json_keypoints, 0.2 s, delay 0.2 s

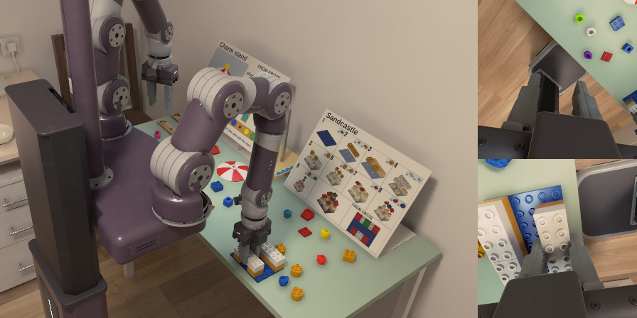R 298 -160 45, 0 -1 -100, -100 -1 1, 30. L 274 283 324, 1 0 -100, 57 -82 0, 41. Base. Camera -396 -916 1057, 53 64 -56, 80 -60 7
{"right": {"points": [298.8, -159.6, 164.8, 323.3, -160.1, 44.7, 273.0, -160.7, 44.9]}, "left": {"points": [273.0, 282.6, 444.2, 291.1, 257.8, 324.2, 256.4, 308.3, 324.2]}, "base": [0.0, 0.0, 0.000]}

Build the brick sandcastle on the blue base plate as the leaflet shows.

{"right": {"points": [299.4, -160.2, 164.2, 329.4, -160.7, 44.0, 268.1, -161.4, 44.4]}, "left": {"points": [273.9, 282.2, 444.5, 292.0, 257.5, 324.5, 257.3, 308.0, 324.5]}, "base": [0.1, 0.0, 0.000]}
